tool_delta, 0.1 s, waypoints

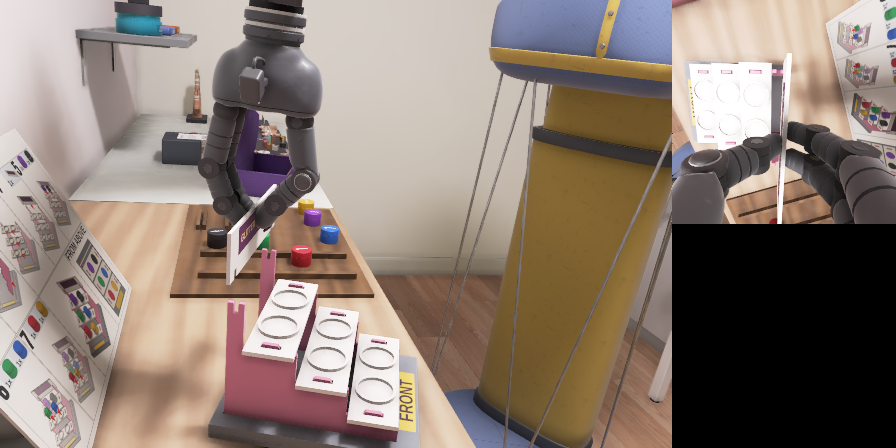R -70 191 553, -5 100 1, -99 -5 15, 0, tips 0 -11 176, 15 9 178, -15 9 178. Base. Camera 1198, 3 34 94, 100 -10 0

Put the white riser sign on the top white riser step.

R505497511499501496500t500523488i500481491m500482491 B500500500
